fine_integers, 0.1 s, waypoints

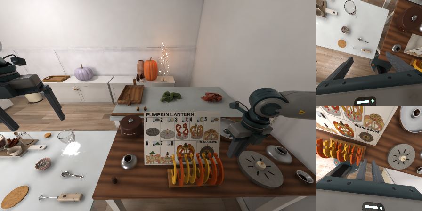R 440 -287 200, 0 -1 -100, 22 -98 1, 19. L 419 473 351, 0 0 -100, 48 -88 0, 128. Base. Camera 142 7 636, 82 6 -56, 8 -100 0
44045,-28736,19989,31161,3458,14,1885,41906,47253,35142,-30389,-7781,-26,12800,0,0,0

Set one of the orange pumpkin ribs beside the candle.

42868,-23811,19389,31382,1944,5,1885,41879,47434,35140,-30431,-7694,-32,12800,11,-22,0
